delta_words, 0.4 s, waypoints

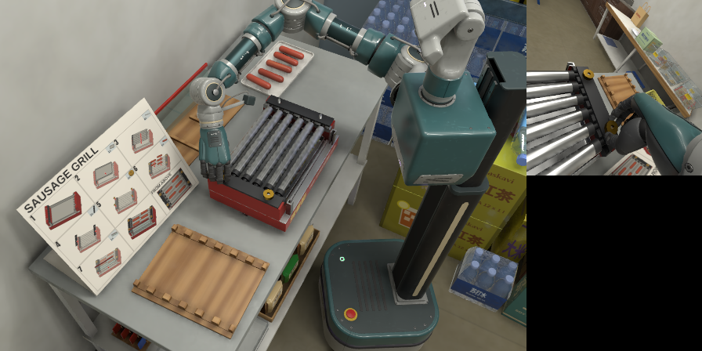R -98 1065 833, 0 100 0, 17 -1 -99, 19, tips 16 30 124, 21 65 126, 3 64 126, -13 57 122, -27 59 109. Base. Camera 1196, 1 79 61, 100 -1 0

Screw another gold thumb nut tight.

R right 0 ccw 30 open 3t499497500i500502500m500501500r500502500l500502500 B500500500
